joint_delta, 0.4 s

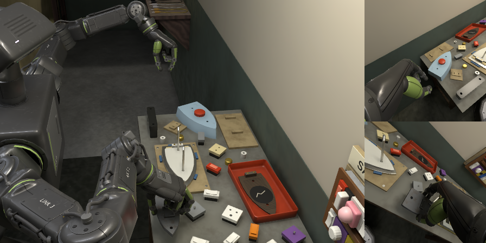R joints 118 54 -111 144 62 -78 94, 370 -166 64, 1 0 -100, 100 -1 1, 52, tips 15 12 125, 23 79 125, 6 78 125, -10 42 56, -22 42 50. L joints 137 87 -119 93 114 -72 1, 437 427 164, -7 -33 -94, -98 20 0, 7, tips 16 -31 124, 15 -63 125, 7 -43 74, -10 -40 66, -22 -39 59. Torso joints 271. Base. Camera 271 -856 782, 15 82 -55, 99 -16 3

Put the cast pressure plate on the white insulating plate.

R529504526493553491477485t503538490i498480496m500481495r500499501l501499501 L500500500500500500500501t500500500i500501500m500500500r500500500l500500500 B500500500
